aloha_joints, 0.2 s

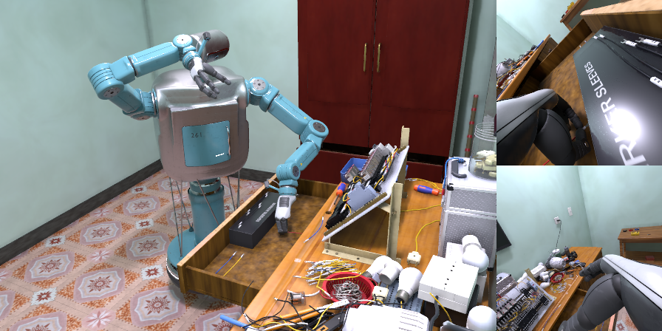R joints 137 25 -72 117 -109 94 -34, 506 4 1166, 42 68 -59, 83 -56 -5, 96, tips 15 -12 123, 21 106 124, 4 106 125. L joints 61 42 -69 96 37 -49 27, 582 171 628, 3 5 -100, -87 50 0, 0, tips 17 -37 106, 19 -52 108, 6 -43 68. Torso joints 149. Camera 1835 -294 1466, -89 25 -39, 29 96 -6
[1.069, 0.730, -1.209, 1.667, 0.654, -0.849, 0.476, 0.00, 0.017, -0.037, 0.106, 0.019, -0.052, 0.108, 0.006, -0.043, 0.068, 2.399, 0.444, -1.251, 2.046, -1.909, 1.633, -0.589, 1.00, 0.015, -0.012, 0.123, 0.021, 0.106, 0.124, 0.004, 0.106, 0.125, 0.149]

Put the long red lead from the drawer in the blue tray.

[1.062, 0.732, -1.207, 1.692, 0.635, -0.867, 0.496, 0.00, 0.018, -0.043, 0.104, 0.020, -0.047, 0.105, 0.006, -0.043, 0.066, 2.399, 0.444, -1.251, 2.046, -1.909, 1.634, -0.589, 1.00, 0.015, -0.012, 0.123, 0.021, 0.106, 0.124, 0.004, 0.106, 0.125, 0.149]
